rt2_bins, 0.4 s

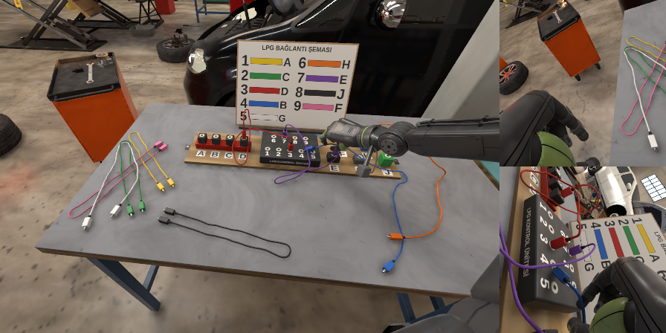R 566 -427 905, 49 -18 -85, 72 63 28, 3, tips 16 35 123, 16 62 124, 7 44 73, -10 40 65, -21 39 58. L 491 397 1035, 3 -16 -99, -98 -18 0, 12, tips 15 -28 124, 15 -65 125, 6 -44 74, -10 -40 66, -21 -39 60. Base. Head -16 45. Camera 101 -23 1377, 67 -20 -71, -28 -96 0

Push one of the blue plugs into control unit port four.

0 84 97 153 192 169 74 215 127 117 130 127 134 130 128 128 130 128 128 130 128 128 130 128 128 128 128 128 128 224 128 128 128 128 128 128 128 128 128 128 128 128 128 128 128 128 128 128 128 128
